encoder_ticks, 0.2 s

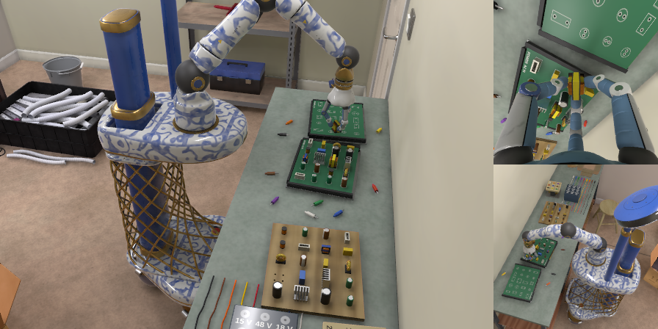R joints -38 41 -32 94 26 52 0, 540 133 103, 0 -1 -100, 100 -6 0, 26, tips 0 -21 146, 19 11 146, -18 11 146. Torso joints 535. Base. Camera 520 -1237 940, -17 78 -61, 97 22 0
1615,2519,1685,3120,2340,2642,2050,26,0,-21,146,19,11,146,-18,11,146,535,0,0,2048

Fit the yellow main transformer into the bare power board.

1564,2563,1687,3040,2356,2675,2184,11,0,-12,142,8,2,140,-8,5,142,535,0,0,2048
